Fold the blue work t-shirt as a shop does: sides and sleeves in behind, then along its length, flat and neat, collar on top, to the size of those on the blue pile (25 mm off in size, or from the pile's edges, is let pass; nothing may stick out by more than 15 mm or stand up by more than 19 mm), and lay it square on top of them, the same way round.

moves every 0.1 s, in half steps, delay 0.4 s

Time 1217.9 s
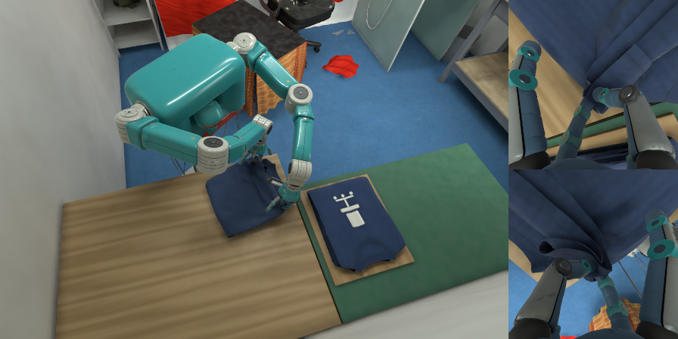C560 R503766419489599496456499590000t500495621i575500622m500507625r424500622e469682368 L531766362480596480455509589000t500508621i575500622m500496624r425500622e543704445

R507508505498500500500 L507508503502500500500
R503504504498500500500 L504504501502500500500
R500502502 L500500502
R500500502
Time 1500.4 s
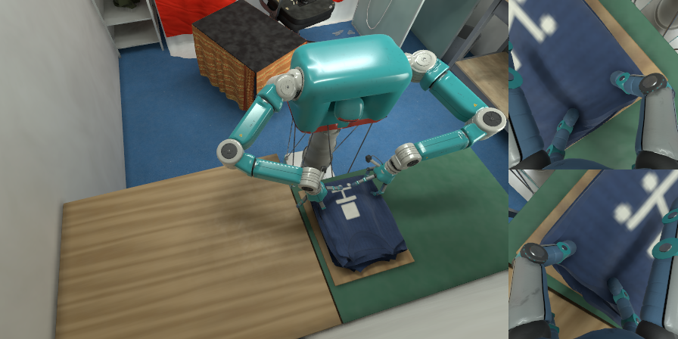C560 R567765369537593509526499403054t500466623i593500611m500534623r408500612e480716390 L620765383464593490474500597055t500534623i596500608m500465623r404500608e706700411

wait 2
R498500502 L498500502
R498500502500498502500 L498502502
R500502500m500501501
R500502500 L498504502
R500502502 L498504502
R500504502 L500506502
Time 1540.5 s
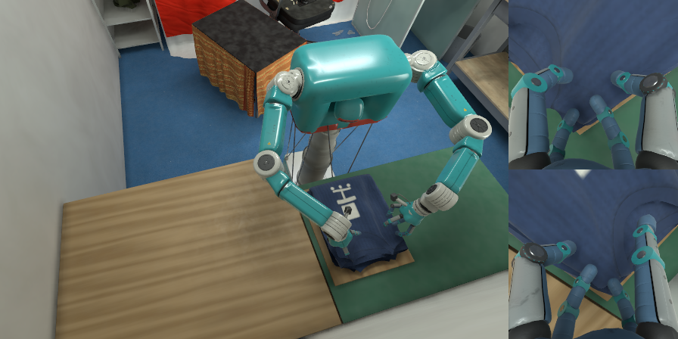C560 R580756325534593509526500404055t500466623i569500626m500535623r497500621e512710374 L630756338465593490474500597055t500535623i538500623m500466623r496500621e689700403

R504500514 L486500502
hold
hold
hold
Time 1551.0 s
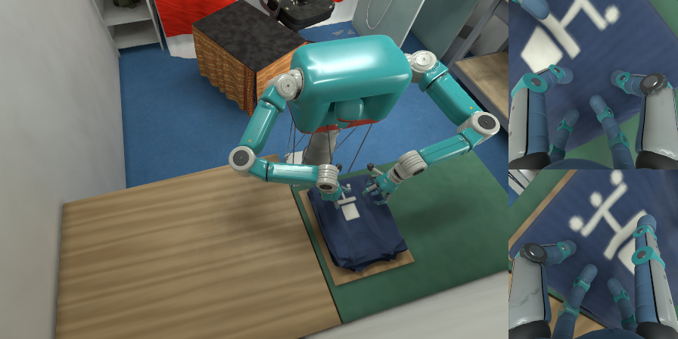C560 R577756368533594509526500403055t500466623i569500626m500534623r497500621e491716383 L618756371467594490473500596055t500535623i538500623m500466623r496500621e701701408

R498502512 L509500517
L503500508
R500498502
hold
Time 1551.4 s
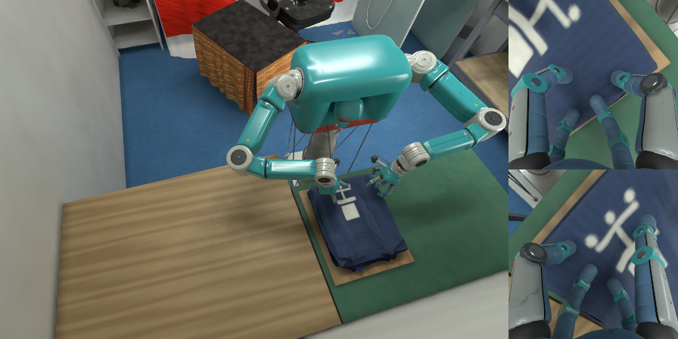C560 R577757374533594509526500403055t500466623i569500626m500534623r497500621e489717385 L623757379467594491473500596055t500535623i538500623m500466623r496500621e707701412

R500496502
hold
hold
R500500502 L500500502
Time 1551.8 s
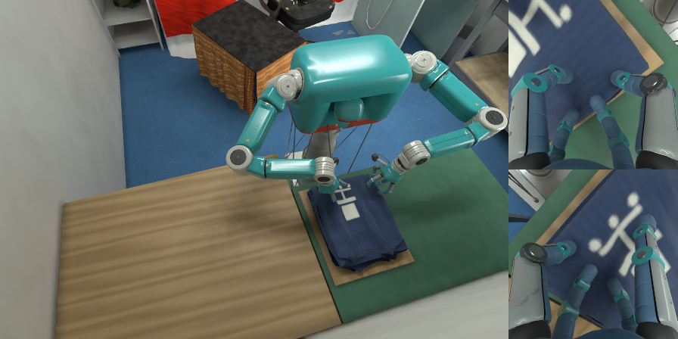C560 R576758374533594509526500403055t500466623i569500626m500534623r497500621e489718385 L624757379467594491473500596055t500535623i538500623m500466623r496500621e708701412

R500506502 L500504502
R500510502 L500508502
R500508500 L498510500
R498508502500498500500 L498508500
R498508502 L500508502
R500508502 L502508502
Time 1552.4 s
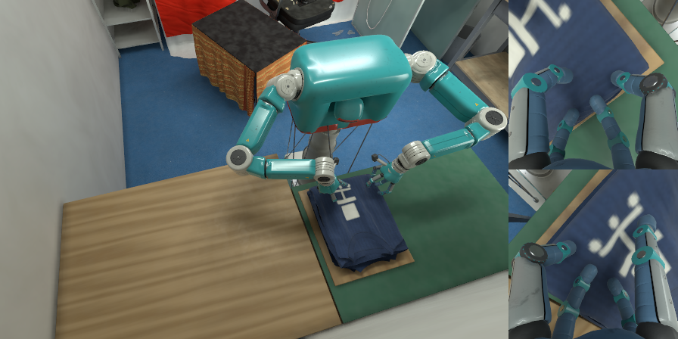C560 R577758374533594509526500403055t500466623i569500626m500534623r497500621e489718385 L624758379467594491473500596055t500535623i538500623m500466623r496500621e708701412

R500510502 L500508502
R498510502 L500510502
R498508502 L500510502
R500508502 L500508502
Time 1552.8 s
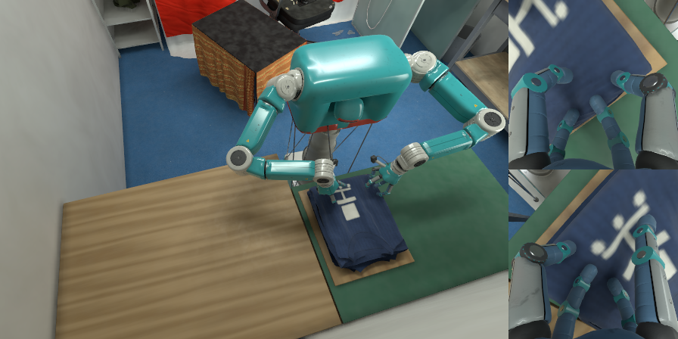C560 R576761374533594509527500404055t500466623i569500626m500534623r497500621e489719385 L624761379467594491473500596055t500535623i538500623m500466623r496500621e708703413

R500508502 L498508500
R500508500 L498508500
R500508500 L500508502
R500510502 L500508502
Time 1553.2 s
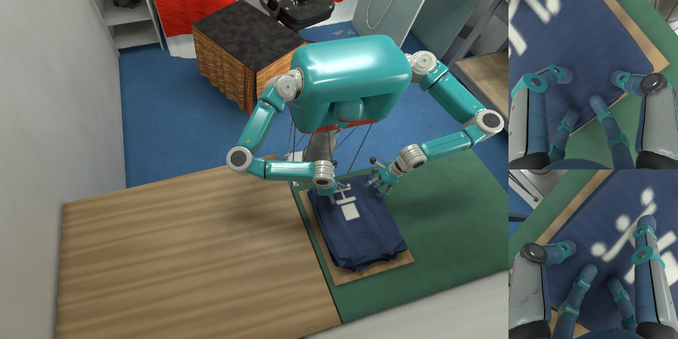C560 R576763374533594509527500404055t500466623i569500626m500534623r497500621e489720386 L624763379467594491473500596055t500535623i538500623m500466623r496500621e708705413

R498512502 L500510502502500500500
R500496500 L500498500500500500500
L500496502
hold
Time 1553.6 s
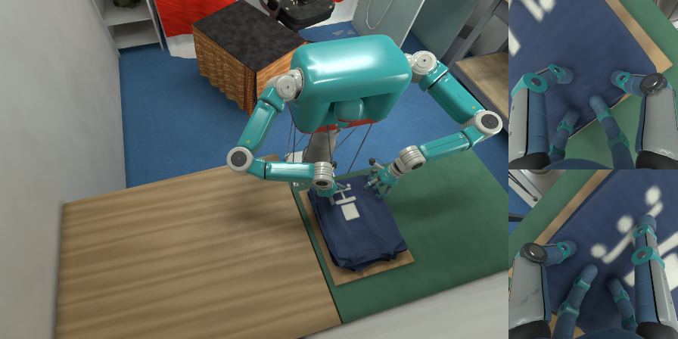C560 R577765374533594509527500404054t500466623i569500626m500534623r497500621e489722386 L624765379467594490473500596055t500535623i538500623m500466623r497500621e707706413

R498500502
hold
hold
L500500502502500498500
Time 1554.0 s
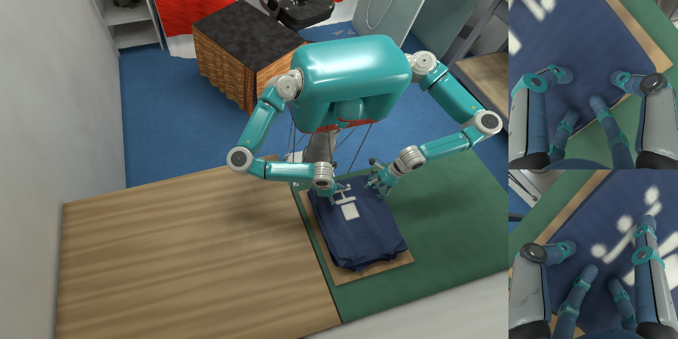C560 R577765374533594509527500404054t500466623i569500626m500534623r498500620e489721386 L624765379467594490473501596055t500535623i538500623m500466623r497500621e707706413

hold
hold
R500498502 L500498502
R500490502 L498490500
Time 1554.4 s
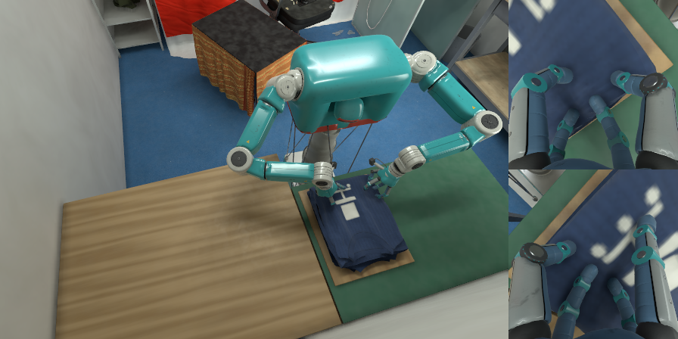C560 R576765374533594509527500404054t500466623i569500626m500534623r498500620e489722386 L624765379467594490473500596055t500535623i538500623m500466623r497500621e707706413

R500480502 L500482500
R500476500 L500476502
R500474502 L500474502
R498476502 L498476502
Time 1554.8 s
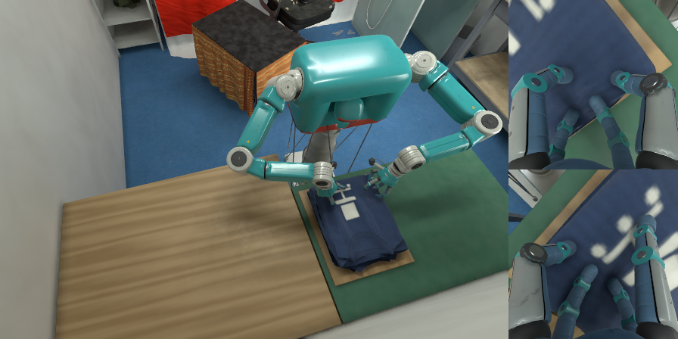C560 R576765374533594509527500404054t500466623i569500626m500534623r498500620e489722386 L624765379468594491473500596055t500534623i538500623m500466623r497500621e707706413

R498478500 L500478500
R500484502 L500484500
hold
hold
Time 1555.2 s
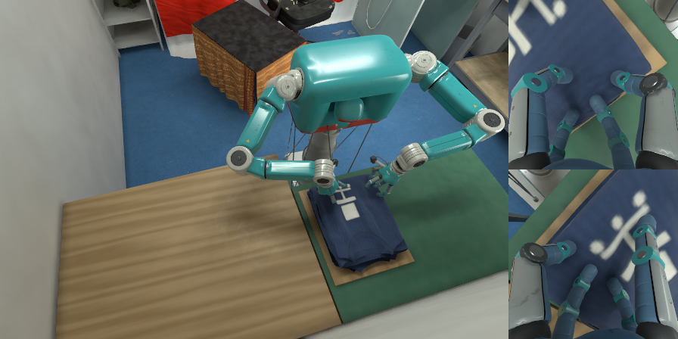C560 R577760374533594509527500404054t500466623i569500626m500534623r497500621e489719385 L624760379468594491473500596055t500535623i538500623m500466623r496500621e707703412

R493492495 L490492503
R486488488 L481488505
R477488481 L466488505
R470490476 L458490506
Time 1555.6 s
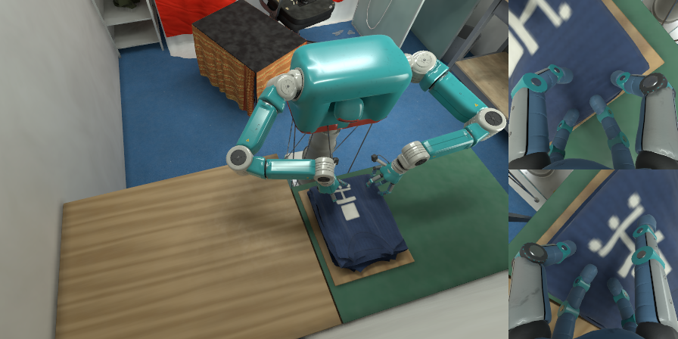C560 R576758374533594509527500404054t500466623i569500626m500534623r497500621e489718385 L624758379468594491473500596055t500535623i538500623m500466623r496500621e707702412

R468494473 L456494507
R470500474 L457500509
R475504480 L465504507
R482504485 L475506506
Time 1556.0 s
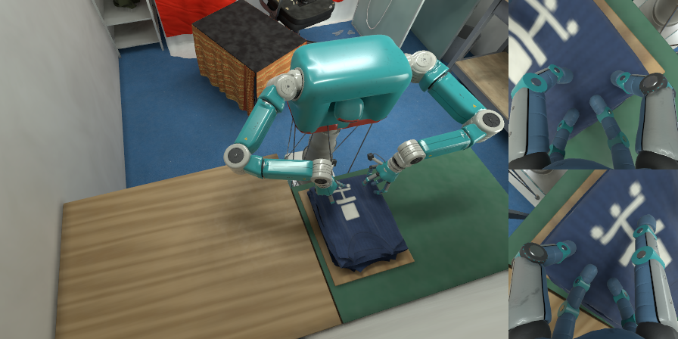C560 R573756371533594509527500404054t500466623i569500626m500534623r497500621e487716386 L618756380468594491473500596055t500535623i538500623m500466623r496500621e704702410

R491502493 L486502504
hold
hold
R500498502 L500498502
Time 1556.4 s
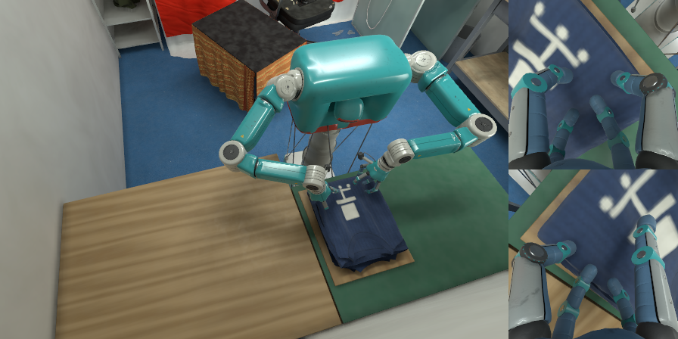C560 R567757365533594509527500404054t500466623i569500626m500534623r497500621e483715388 L610757381468594491473500596055t500535623i538500623m500466623r496500621e697703406

R500502502 L500502502
R500506502 L500506500
R500508502 L500508500
R500510502500502500500 L500510502
R500510500 L500510502498502502500
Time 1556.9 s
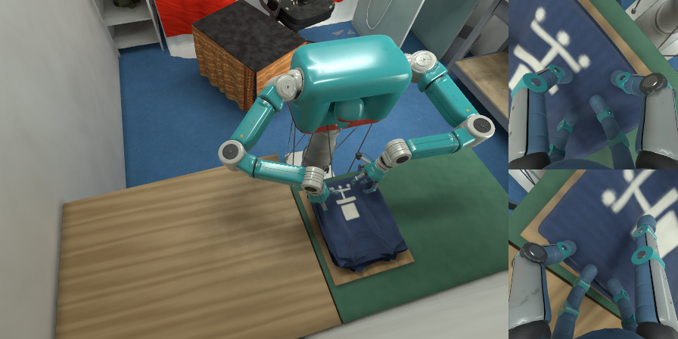C560 R566758365533594509527500404054t500466623i569500626m500534623r497500621e482715388 L609758381467594491473500596055t500535623i538500623m500466623r496500621e696703406

R500508500 L500508502
R500508502 L500508502
R498508502 L500508502
R498508502 L498508502
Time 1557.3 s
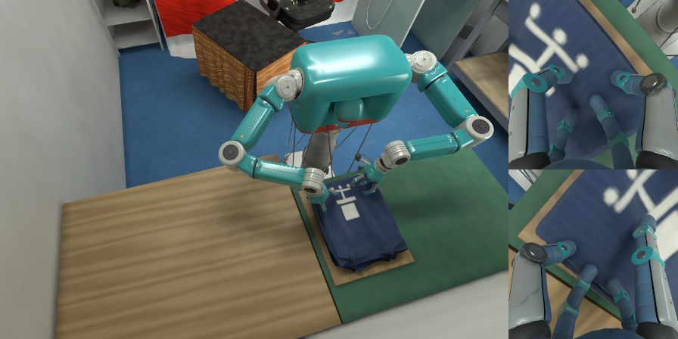C560 R566760365533594509526500403054t500466623i569500626m500534623r497500621e482716388 L609760381467594491473500596055t500535623i538500623m500466623r496500621e696704406

R500508502 L498508502
R500508502 L500510500
R500508502 L500510500
R500510502 L500508502
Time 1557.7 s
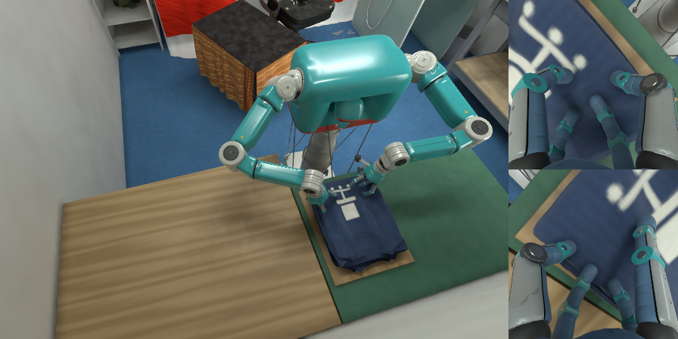C560 R566762365533594509526500403054t500466623i569500626m500534623r497500621e482717389 L609762381467594491474500597055t500535623i538500623m500466623r496500621e696706406

R500510500 L500508502
R498510500 L500510500
R498512502 L500512500
R500496500 L500496502
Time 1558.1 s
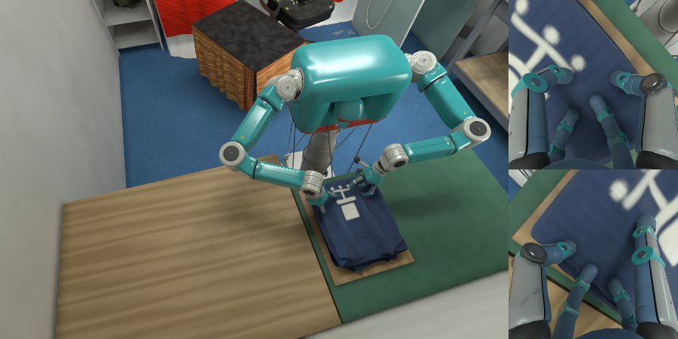C560 R566765365533594509526500403054t500466623i569500626m500534623r497500621e482718389 L609765381466594491474500597055t500535623i538500623m500466623r497500621e696708407

hold
hold
hold
hold
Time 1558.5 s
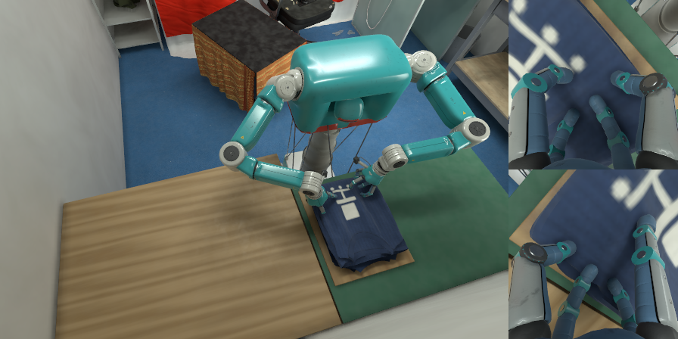C560 R566766365533594509526500403054t500466623i569500626m500534622r498500620e482719390 L609765381466594490474501597054t500534623i538500623m500466622r497500621e696708407

hold
hold
hold
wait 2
R498500502
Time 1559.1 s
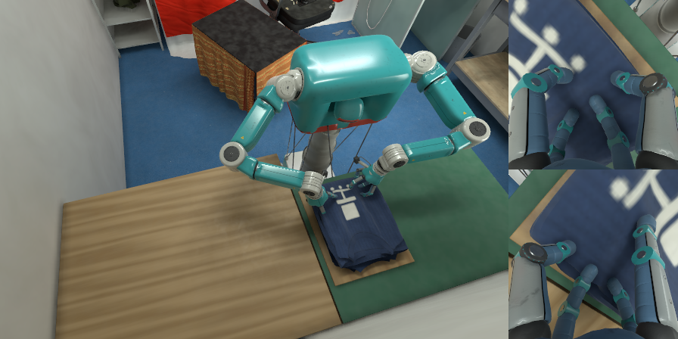C560 R566765365533594509526500403054t500466623i569500626m500533623r498500620e483719389 L609765381467594491474500597055t500534623i538500623m500466623r497500621e696708407

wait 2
R498498502
R498490502 L500492502
R500482502 L500482502
R500476502 L500476500
R500474500498500500500 L500476500
R500474500 L500476502
R500478502 L500478502
R500486502 L500486502
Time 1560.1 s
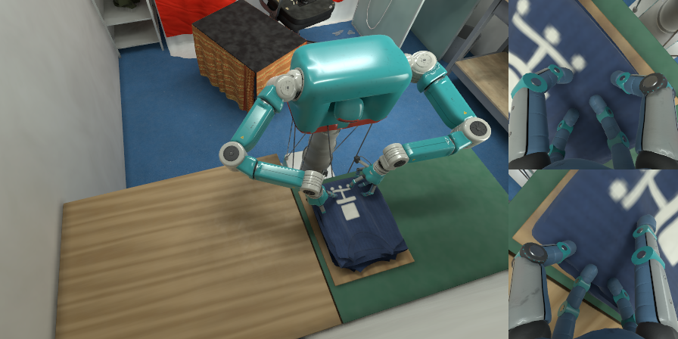C560 R566764365533594509526500403054t500466623i569500626m500534623r497500621e482718389 L609763381467594491474500597055t500534623i538500623m500466623r497500621e696707407

hold
hold
R500496500
R503494493 L494494501
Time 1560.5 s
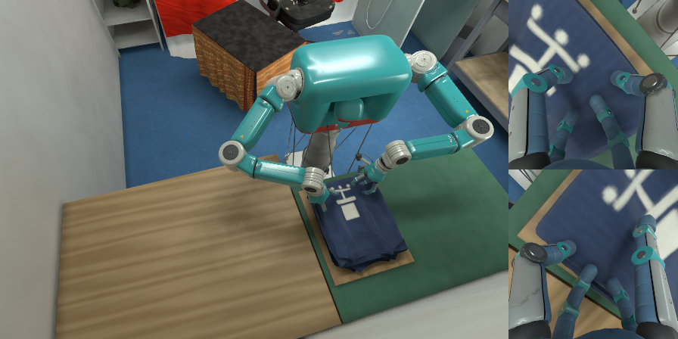C560 R566759365533594508526500403054t500466623i569500626m500534623r497500621e482716388 L609759381467594491474500597055t500535623i538500623m500466623r496500621e696705406

R506492485 L486490498
R508488473 L473488494
R510486462 L465488493
R514490455 L461490494
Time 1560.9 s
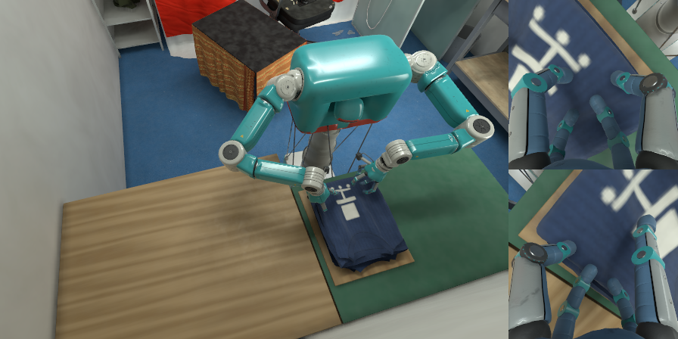C560 R566758364533594509526500403054t500466623i569500626m500534623r497500621e482715388 L609758381467594491474500597055t500535623i538500623m500466623r496500621e696705406

R516496455 L460494492500500498500
R514500457 L460500492
R512502460 L463504493
R509504468 L471504496
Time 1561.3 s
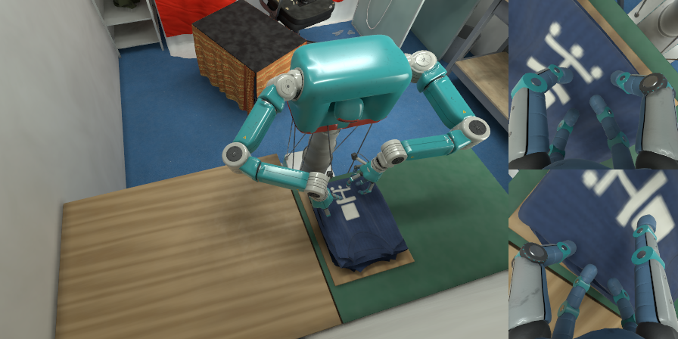C560 R568756357533594509526500403054t500466623i569500626m500534623r497500621e486715386 L603756380466594491474500597055t500535623i538500623m500466623r496500621e691704404

R507502479 L481502497
R503500491 L490500500
hold
R500498502
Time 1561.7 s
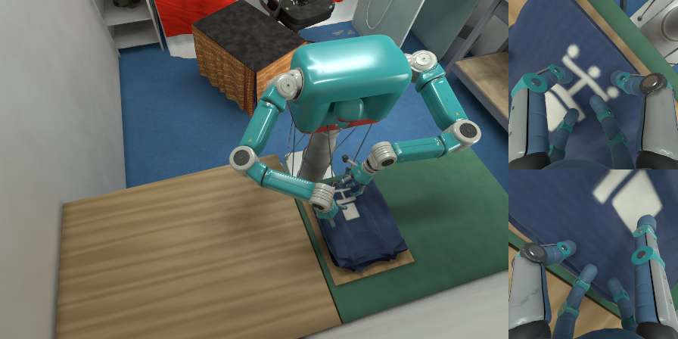C560 R572757348533594509526500404054t500466623i569500626m500534623r497500621e492715382 L595757378467594491474500597055t500535623i538500623m500466623r496500621e683704401

hold
hold
R500502502 L500502502
R500506502 L500506502
R500508502 L500508502
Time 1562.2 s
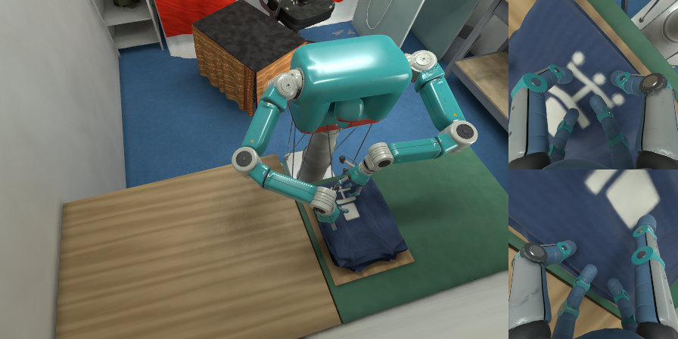C560 R572757346533594509526500403054t500466623i569500626m500534623r497500621e494715381 L593757378467594491474500597055t500535623i538500623m500466623r496500621e680705401

R498508502 L500508502
R498508502500498500500 L498508502
R500508500 L498508500
R500508500 L500508500500498500500
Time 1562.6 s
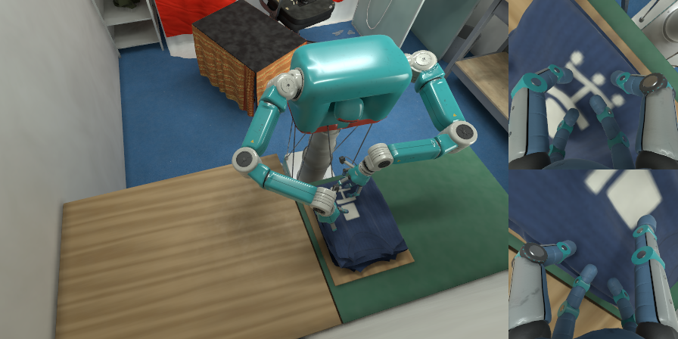C560 R572759346533594509526500403054t500466623i569500626m500534623r497500621e495715381 L593759378467594491474500597055t500535623i538500623m500466623r496500621e680705401

R500508502 L500510502
R501508504 L500510502
R500508502 L500508502
R500508502 L500508502
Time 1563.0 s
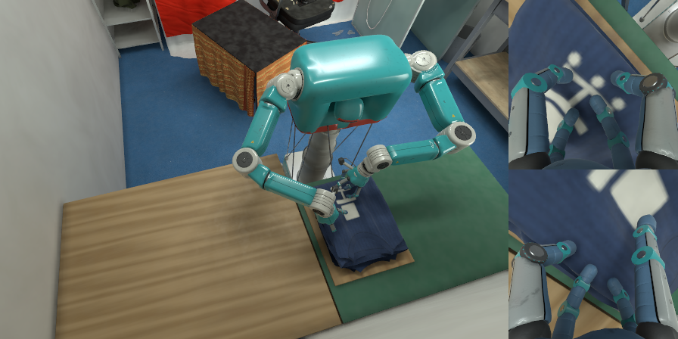C560 R572761346533594509527500404054t500466623i569500626m500534623r497500621e495717381 L593761377467594491473500596055t500535623i538500623m500466623r496500621e680707401

R500508502 L500508502
R500508502 L498508502
R500510502 L498508502
R498510502 L500508502
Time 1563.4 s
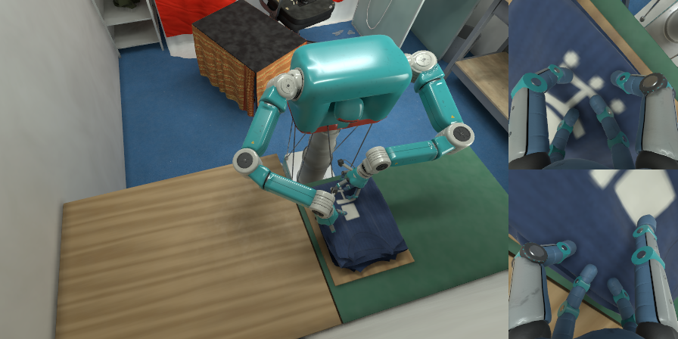C560 R572764346533594509527500404054t500466623i569500626m500534623r497500621e495718382 L593764377467594491473500596055t500535623i538500623m500466623r496500621e680708401

R498510502 L500508502
R500496502 L500496500
hold
R500500500
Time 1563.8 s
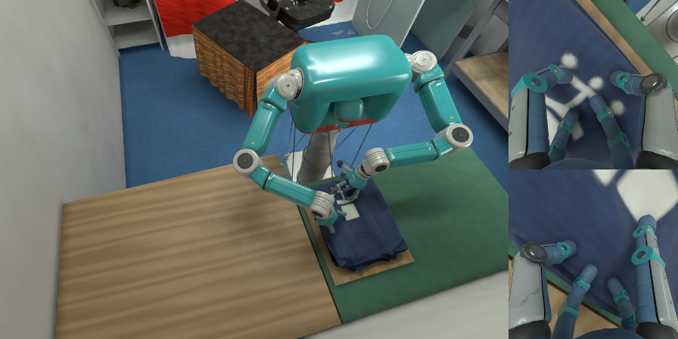C560 R572766346533594509527500404054t500466623i569500626m500534623r497500621e495719382 L593766378467594491473500596055t500535623i538500623m500466623r496500621e680710402

hold
hold
hold
hold
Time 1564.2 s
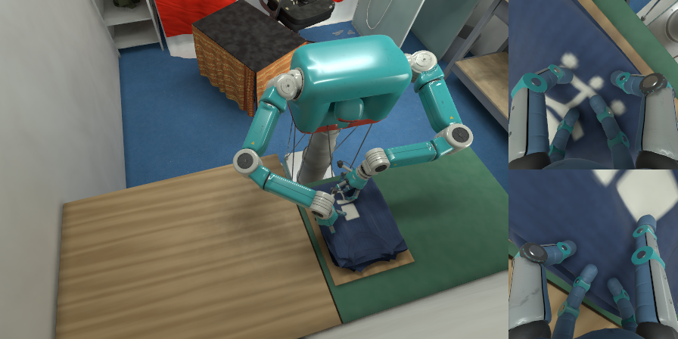C560 R572765346533594509527500404054t500466623i569500626m500534623r497500621e495719382 L593766377467594491473500596055t500534623i538500623m500466623r496500621e680710402

L498498502
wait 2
R498498502 L500496502
R498488502 L500486502
R500478502 L500476502
R500472502 L500470500
R500468502 L500468500
R500468500 L500470502
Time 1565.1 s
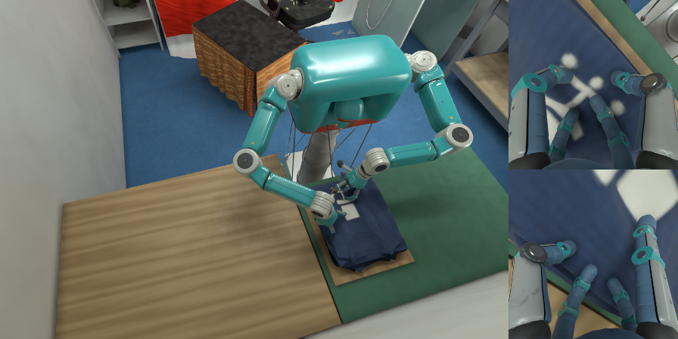C560 R572765346533594509527500404054t500466623i569500626m500534623r497500621e495719382 L593765378467594491473500596055t500534623i538500623m500466623r496500621e680710402

R500474500 L500476502
L500486500
hold
hold
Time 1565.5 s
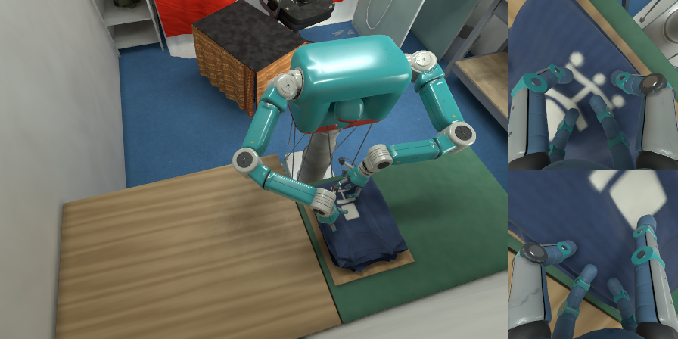C560 R572759346533594509527500404054t500466623i569500626m500534623r497500621e495717381 L593759378467594491473500596055t500535623i538500623m500466623r496500621e680707401

R500496502i508500496r495500502 Li504500501r496500502
R498494502i528500482r447500508 L503496504i551500491r448500508
R499490504r412500491 L509494505i556500486r412500490
R499484506i521500486r419500484 L517490508i544500485r419500483
R498476510i510500492r454500482 L524486511i517500490r453500482
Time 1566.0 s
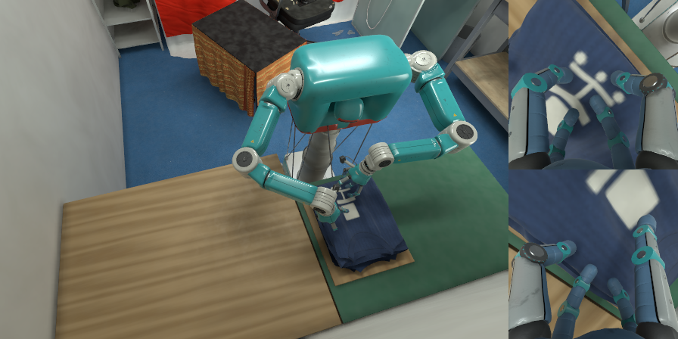C560 R572757346533594509527500404054t500466623i569500626m500534623r497500621e495715381 L593757377467594491473500596055t500535623i538500623m500466623r496500621e680705401

R496470515i503500497r483500489 L530480514i508500494r484500490
R494466517i502500498r493500494 L535478517r491500493
R493466521r493500495 L537476517
R493466523 L537476517
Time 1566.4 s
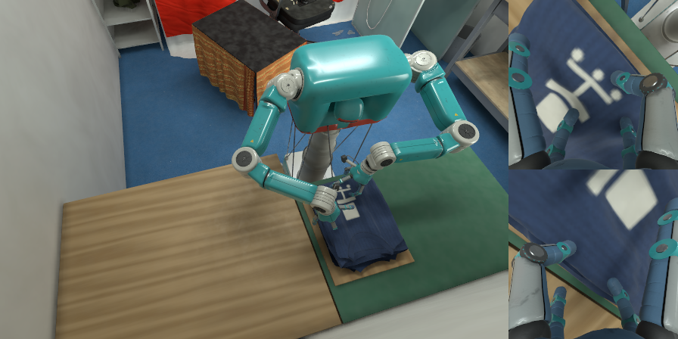C560 R572756346533594509527500404054t500466623i592500613m500534623r425500623e494715381 L595756378467594491473500596055t500535623i588500615m500466623r426500623e682705401

R492470526500502498500 L537476515
R492474527498502498500 L534476513
R492478529493500497500 L530476512
R493480531491500495500 L526478510
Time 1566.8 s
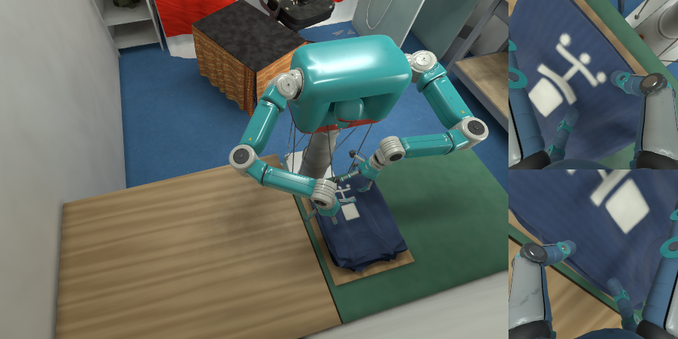C560 R571749350533594509527500404055t500466623i595500609m500534623r407500611e492712381 L602752381467594491473500596055t500535623i596500609m500466623r405500610e690703403

R491480534491500495500 L522478509494502499500
R489480536489498496500 L519476507490502500500
R491482538489498496500 L519476507486500498500
R492484540491500495500 L517478508484500498500
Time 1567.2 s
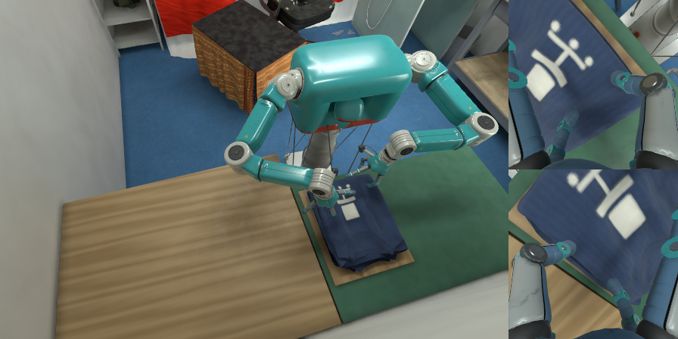C560 R569744355534594506526497404055t500466623i596500609m500534623r404500609e488710383 L610747384467594491473500596055t500535623i596500609m500466623r404500609e697700406

R490488540491500495500 L515480506486500498500
R491488538491500495500 L513480506486500498500
R493492533493500497500 L509482505488500500500
R494494527495500497500 L505486503490500500500
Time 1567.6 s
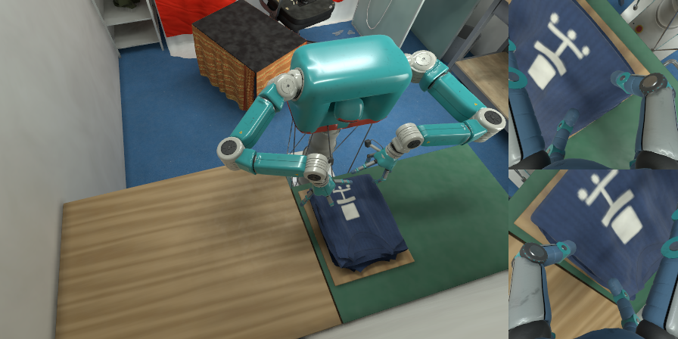C560 R568740362538593499527488404055t500466623i596500609m500534623r404500609e481708387 L615743385468593484474507596055t500535623i596500609m500466623r404500609e702697408

R495496519496500499500 L504490501494500499500
R496498513
L500496500498500500500
hold
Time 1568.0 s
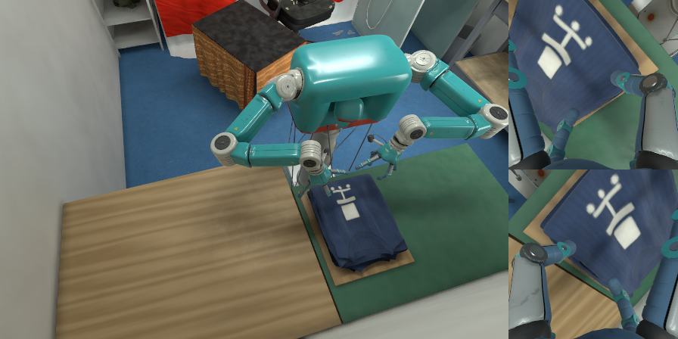C560 R566738370540591493526481405055t500466623i596500609m500534623r404500609e476707391 L617739386469591475474518595055t500535623i596500609m500466623r404500609e705694410

hold
hold
R502494498 L502496500502500500500
R501492494502500500500 L504494497504500499500
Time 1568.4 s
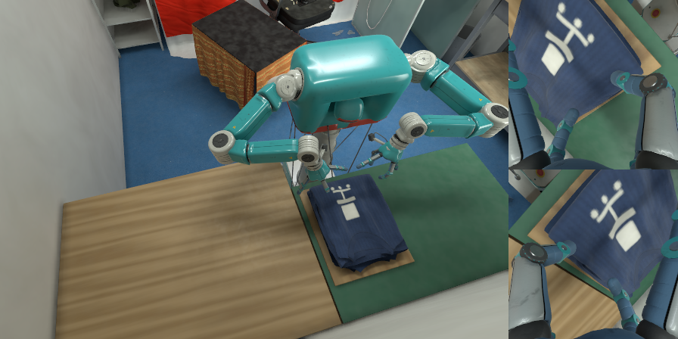C560 R565738373541591491526479406055t500466623i596500609m500534623r404500609e474707392 L618738386469591471474521594055t500535623i596500609m500466623r404500609e706694410

R500488490506500501500 L505488491506500501500
R502484486510500502500 L508484485509500503500
R503480479510500502500 L509482480511500504500
R505480477512500502500 L511480480513500504500
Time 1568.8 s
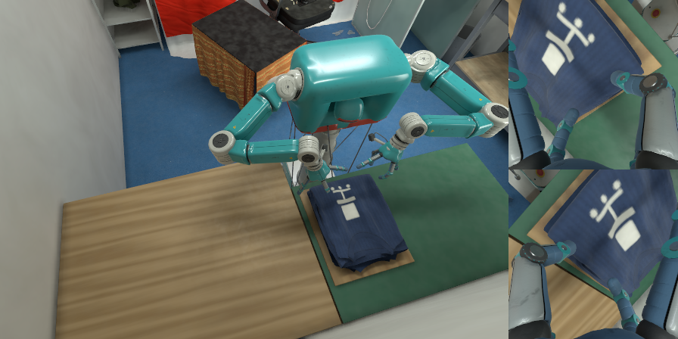C560 R565738372541591491526480406055t500466623i596500609m500534623r404500609e475707392 L618738385469591472474520594055t500535623i596500609m500466623r404500609e706694410

R504480475513500504500 L511478480512500502500
R502478475513500504500 L511478478512500502500
R503476477513500504500 L511478478513500504500
R502478475513500504500 L511478478515500504500
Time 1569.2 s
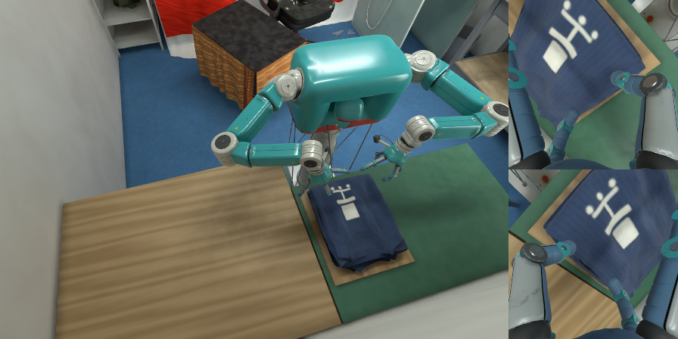C560 R566734368540592498526487404055t500466623i596500609m500534623r404500609e477706389 L620735382467592479474513596055t500535623i596500609m500466623r404500609e707693411

R504478475512500502500 L511478478514500502500
R505478477512500502500 L509480478512500502500e495490497
R503482479511500504500 L509482480510500502500e498490498
R503484481509500503500 L510484484509500503500
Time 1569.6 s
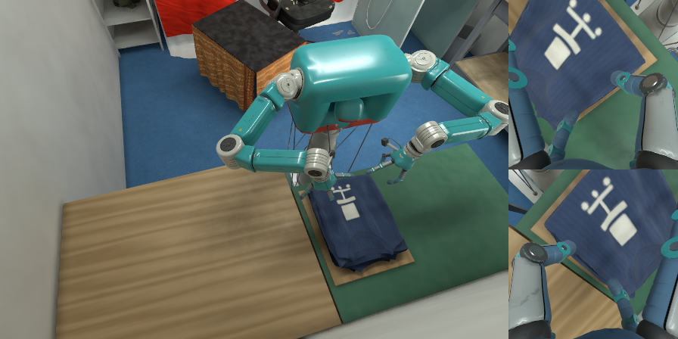C560 R566730363537593508527498404055t500466623i596500609m500534623r404500609e482704385 L623730377464593488474502596055t500535623i596500609m500466623r404500609e707691411

R502486488506500501500 L504486489506500501500
R499490494 L501490496504500501500
L500494500
R500496502500500500500
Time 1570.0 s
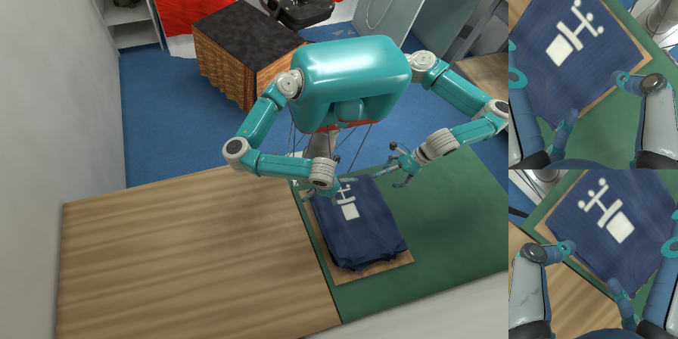C560 R567726358534592517527507404055t500466623i596500609m500534623r404500609e488702381 L625727372462593497474492596055t500535623i596500609m500466623r404500609e706689411

hold
hold
Lr501500501
Lr510500508
